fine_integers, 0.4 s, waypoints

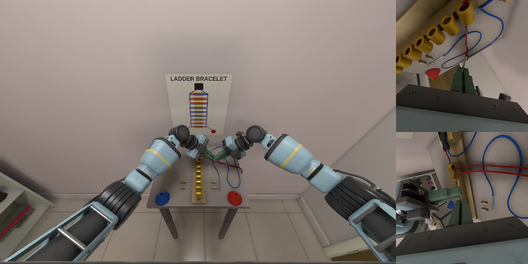R 540 -93 120, 0 70 -72, 0 -72 -70, 3. L 561 -67 105, -1 -71 -70, 71 -50 50, 3. Base. Head 0 40. Camera 137 0 621, 77 0 -64, 0 -100 0
53955,-9271,11973,-23677,72,-17,343,56108,-6687,10496,22063,9134,-3902,343,0,0,0,2,6991

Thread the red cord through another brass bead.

53935,-9244,11969,-23671,68,-8,2443,56126,-6684,10505,22051,9147,-3900,47,0,0,0,1,6991
